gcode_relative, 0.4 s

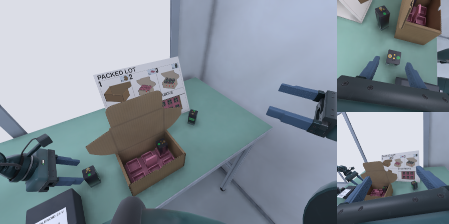R 334 -338 356, 79 61 -7, 61 -79 1, 110. L 406 224 99, 20 -58 -79, -94 -34 1, 64. Base. Camera 111 -18 571, 73 -16 -67, -21 -98 0

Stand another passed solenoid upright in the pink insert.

T2 G91 G1 X8.0 Y-25.1 Z-34.5 A0.0 B0.0 C-0.2 S63.7
